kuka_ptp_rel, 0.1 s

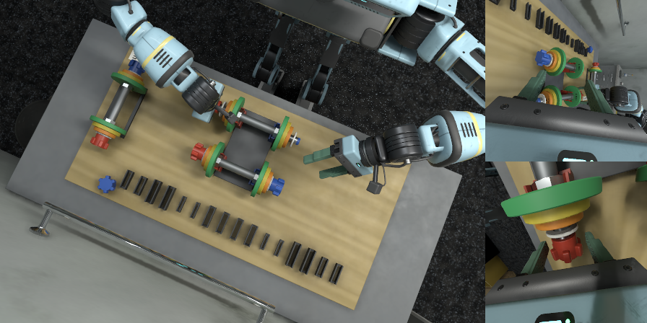R joints 142 39 -114 114 -69 78 -22, 429 -171 78, -17 0 -99, 99 0 -17, 68. L joints 143 66 -99 125 97 -40 69, 506 160 242, 49 -65 -58, -10 -70 70, 72. Torso joints 361. Base. Camera 664 36 1160, -10 -5 -99, -40 92 -1

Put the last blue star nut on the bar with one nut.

R: PTP_REL {A1 0.41, A2 -0.07, A3 0.47, A4 -0.46, A5 0.65, A6 0.69, A7 -0.30}
